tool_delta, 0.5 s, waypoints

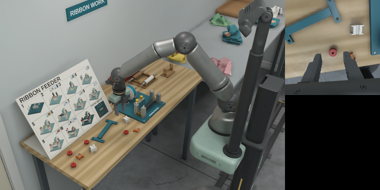R -106 1041 1311, 1 100 0, 65 -1 76, 39. Base. Camera 1174, 1 58 81, 100 -1 0

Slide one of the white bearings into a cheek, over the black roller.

R497362501501500401500
